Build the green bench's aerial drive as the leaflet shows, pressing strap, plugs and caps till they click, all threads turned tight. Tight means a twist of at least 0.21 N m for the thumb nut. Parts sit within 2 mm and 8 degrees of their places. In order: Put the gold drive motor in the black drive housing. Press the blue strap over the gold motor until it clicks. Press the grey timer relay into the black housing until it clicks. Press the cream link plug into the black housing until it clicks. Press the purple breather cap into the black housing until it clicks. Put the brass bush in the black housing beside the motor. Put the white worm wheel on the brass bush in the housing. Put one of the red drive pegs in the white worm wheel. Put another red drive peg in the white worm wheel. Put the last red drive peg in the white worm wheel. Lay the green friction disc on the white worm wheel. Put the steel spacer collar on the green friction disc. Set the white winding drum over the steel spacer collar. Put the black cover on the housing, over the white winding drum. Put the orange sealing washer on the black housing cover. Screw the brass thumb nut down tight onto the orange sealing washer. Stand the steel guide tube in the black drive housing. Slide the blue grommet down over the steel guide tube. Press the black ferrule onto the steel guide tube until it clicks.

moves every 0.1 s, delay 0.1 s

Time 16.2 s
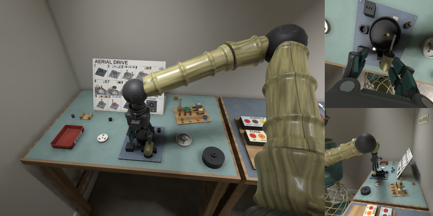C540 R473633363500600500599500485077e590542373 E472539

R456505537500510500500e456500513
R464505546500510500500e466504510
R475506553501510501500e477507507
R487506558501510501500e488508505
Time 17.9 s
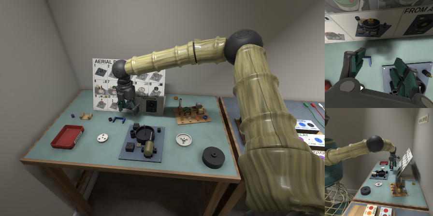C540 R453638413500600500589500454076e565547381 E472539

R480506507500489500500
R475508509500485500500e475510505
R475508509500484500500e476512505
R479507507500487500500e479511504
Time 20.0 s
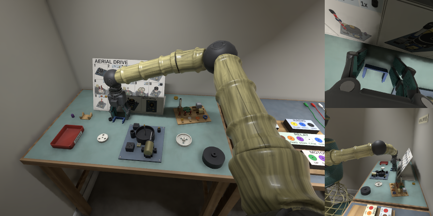C540 R439652418500600500599500483070e549557385 E473539

hold
hold
hold
hold
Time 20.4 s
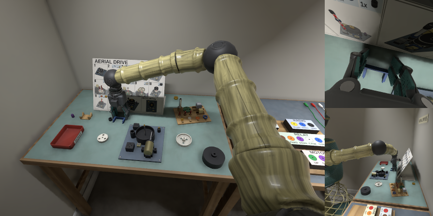C540 R439652418500600500599500483061e549557385 E472539

hold
R499493499
R499487497
R499483488
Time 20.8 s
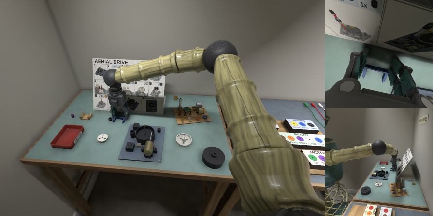C540 R439651418500600500599500483061e549557385 E472539

R499484476500499500500e505490498
R497490462500498499500e505491498
R497496451500498499500e503491498
R496500445500498500500e501491498
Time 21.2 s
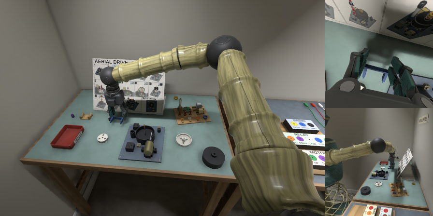C540 R438645409500600501599500485061e551552384 E473539

R496500443499498500500e499492498
R496499444499498500500e495492498
R496500446499498500500e494492498
R497500452499498500500e493495499
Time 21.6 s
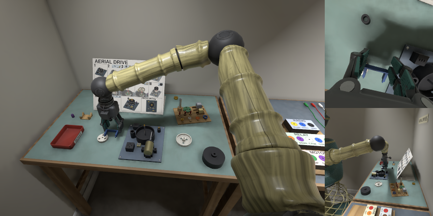C540 R437645385500600501599500487061e551548383 E472539

R497500458e491496499
R497503468499499500500e491499500
R498507477
R499508488
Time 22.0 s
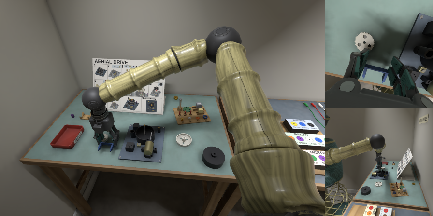C540 R436646367500600501599500490061e547546383 E472539

R500508495
hold
hold
hold
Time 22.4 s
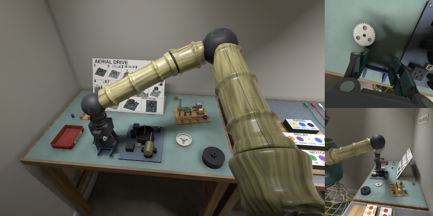C540 R435649364500600500599500490061e546547383 E472539

R500504499
R500508499
R500508499
R500506500500499500511
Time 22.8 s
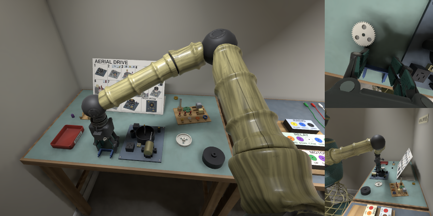C540 R435651363500600500599500490061e545548383 E472539

R500504500
hold
hold
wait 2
R500496497494500500500e507508502
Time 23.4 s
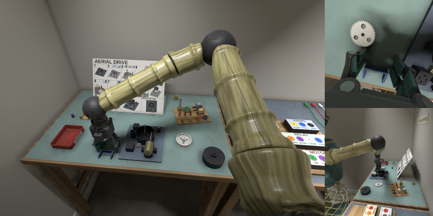C540 R435652363500600500600500491072e545548383 E472539

R499493494487500501500e512515503
R499493492480501502500e518525505
R499494490474500502500
R499495490472500503500
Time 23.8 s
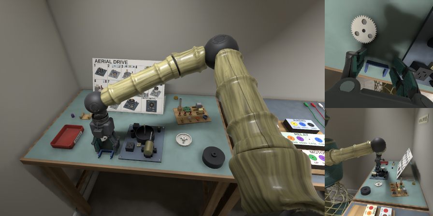C540 R435650361498599483600500490072e549554384 E472539

R498496491471500503500
R499497491471500503500e508543504
R499497491471500503500e506544502
R499498492473500502500e503540502
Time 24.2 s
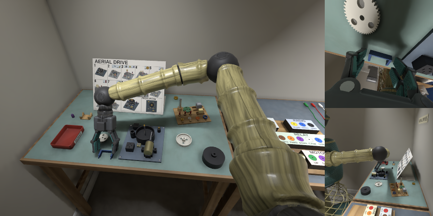C540 R435648357495583445600500491072e554570386 E472539

R499498493477500502500
R499498495486500501500
hold
hold
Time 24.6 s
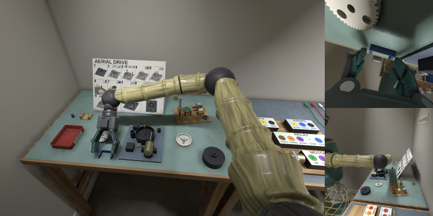C540 R435647354493562422600500491072e555583386 E473539

hold
R500502500
R500504501
R500504501
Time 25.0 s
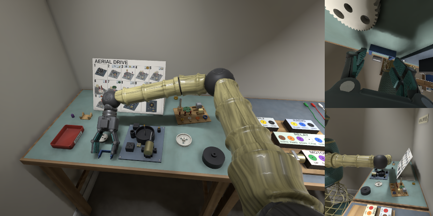C540 R435648354493561421600500491072e555583386 E472539

R500503500
hold
R500501499500500500478
hold
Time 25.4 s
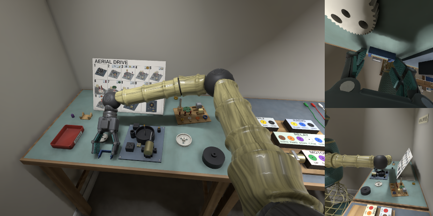C540 R435649355493561421600500491072e555584386 E472539

R500500500
hold
hold
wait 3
R500498500
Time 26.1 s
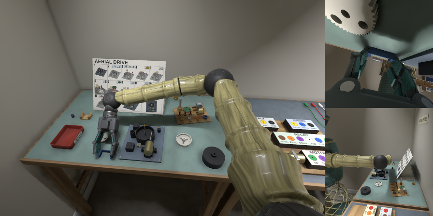C540 R435649355493561421600500491061e555584386 E472539

R500494500e500496500
R500489499e500490500
R499483499e499484500
R499478499e499479500
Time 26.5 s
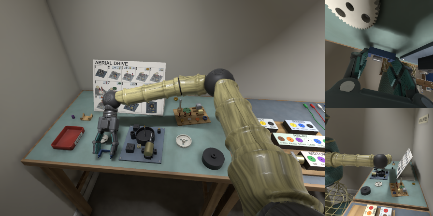C540 R435649355493561421600500491061e555585386 E472539

R500474500e500475500
R500473500e500474500
R500473500e500475500
R500476500e500477500
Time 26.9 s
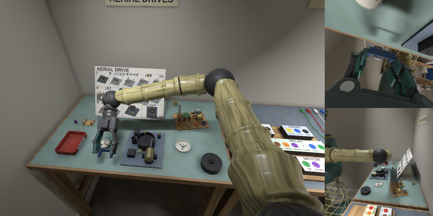C540 R435648355493561421600500491061e555585386 E472539

R500477500e500477500
R499477500e499477500
R499478499e499478500
R500477499e500477500
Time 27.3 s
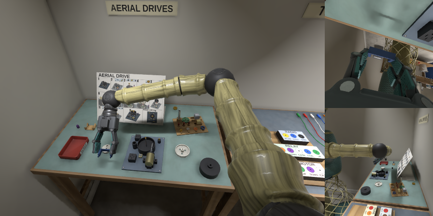C540 R435647355493561421600500491061e555585386 E472539

R500477500e500477500
R500477500e500477500
R500478499e500478500
R500478499e500478500
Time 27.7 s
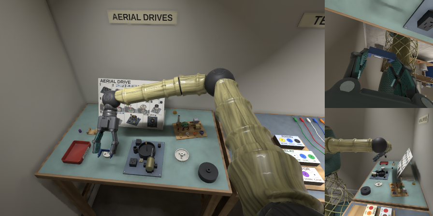C540 R435648355493561421600500491061e555585386 E472539

R500477500e499478500
R499477500e499477500
R499480500e499479500
R500485500e499482500
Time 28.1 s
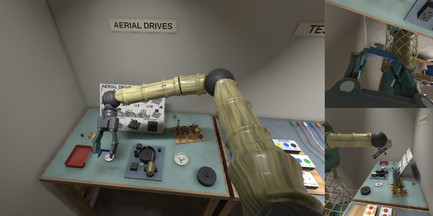C540 R435648355493561421600500491061e555585386 E472539

R500491500e499489500
R500496499
hold
hold
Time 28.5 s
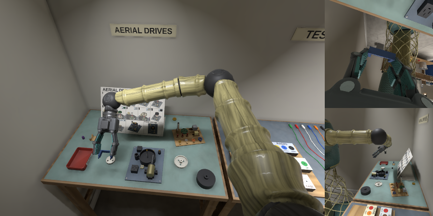C540 R435649355493561421600500491061e555584386 E472539

hold
hold
R504503500504500500500
R511508499510500499500
R520513498518500498500
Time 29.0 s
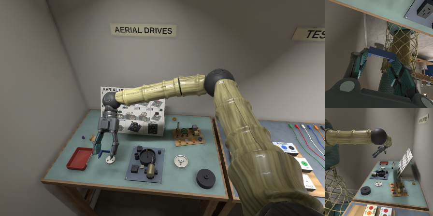C540 R435650355493563423600500491061e555584386 E472539

R527518498525500498500
R530520499529500498500e521467496
R531521498530499497500e519470496
R530521499530499497500
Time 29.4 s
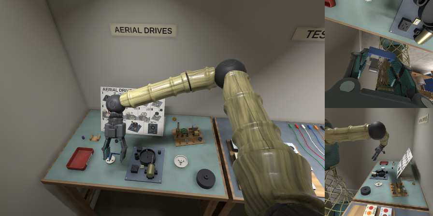C540 R446657354495585447600500491061e563572385 E472539

R530521499529500497500
R531521499530500497500e500474496
R532521499530500497500e495481497
R531521499530500497500e489489500
